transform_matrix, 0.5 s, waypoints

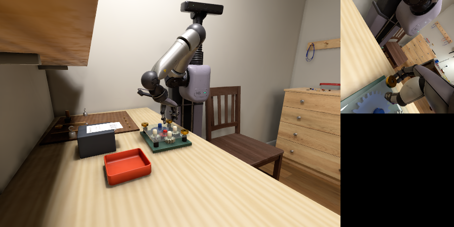R 313 -267 839, 0 0 -100, -36 93 0, 36, tips 13 17 105, 22 67 106, 5 65 106, -8 34 55. Base. Camera 946 -478 1043, -92 32 -25, 33 95 0
matrix: -0.933 -0.359 -0.002 0.313 -0.359 0.933 0.001 -0.267 0.002 0.002 -1.000 0.839; gripper: 0.036; thumb: 0.013 0.017 0.105; index: 0.022 0.067 0.106; middle: 0.005 0.065 0.106; ring: -0.008 0.034 0.055
base: 0.000 0.000 0.000

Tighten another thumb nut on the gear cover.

matrix: -0.935 -0.354 0.003 0.288 -0.354 0.935 -0.002 -0.278 -0.002 -0.003 -1.000 0.839; gripper: 0.031; thumb: 0.013 0.017 0.104; index: 0.019 0.061 0.105; middle: 0.005 0.062 0.105; ring: -0.009 0.034 0.054
